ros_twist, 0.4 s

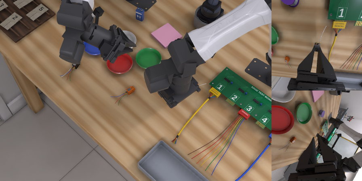R 315 -82 125, -44 69 -57, -67 17 72, 15. L 296 117 52, -8 -7 -99, 24 97 -9, 13. Camera 844 383 1051, -39 -33 -86, -63 78 -1

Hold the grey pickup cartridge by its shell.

right_twist: {linear: {x: 0.000, y: 0.000, z: 0.000}, angular: {x: 0.00, y: 0.00, z: 0.00}}
right_gripper: {position: 0.015}
left_twist: {linear: {x: -0.008, y: 0.000, z: -0.054}, angular: {x: -0.01, y: 0.05, z: 0.05}}
left_gripper: {position: 0.010}
